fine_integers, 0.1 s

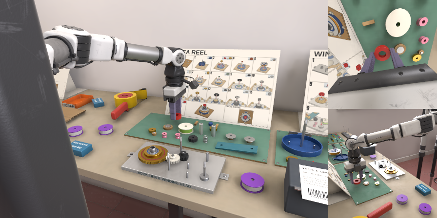R 871 -94 39, 1 0 -100, -98 20 0, 43. Base. Camera 44 -266 411, 89 24 -38, 24 -97 -5
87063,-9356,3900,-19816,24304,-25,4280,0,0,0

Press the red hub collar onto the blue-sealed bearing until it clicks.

82379,-9030,5100,-19843,24347,4,3281,-16,3,0
